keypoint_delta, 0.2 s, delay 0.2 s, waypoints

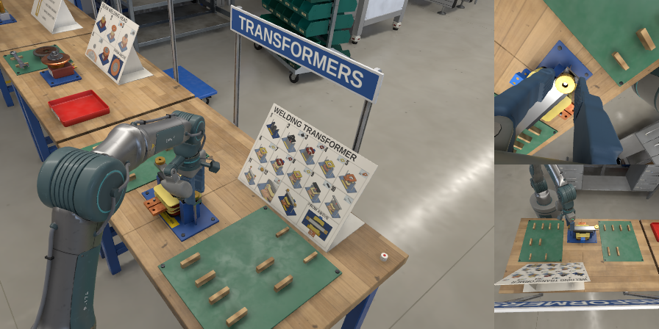R -130 798 809, -1 100 0, -39 0 -92, 38. Base. Camera 929, 3 63 77, 100 -4 0

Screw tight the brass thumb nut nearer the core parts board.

R496501509496499460508499536 B500499500
